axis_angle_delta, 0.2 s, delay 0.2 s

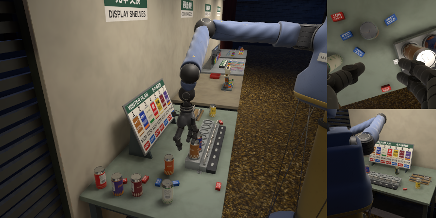R 837 -177 198, 0 0 -100, -90 -45 0, 64, tips 0 -44 176, 15 42 178, -15 42 178. Base. Camera 1284 726 797, -32 -87 -38, -94 35 -1

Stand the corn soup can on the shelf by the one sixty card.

position: 6.3 5.6 -0.8; rotation: 0.01 0.00 1.00 36.8; gripper: 6.4; thumb: 0.0 0.0 0.0; index: 0.0 0.0 0.0; middle: 0.0 0.0 0.0
base: 0.0 0.0 0.0
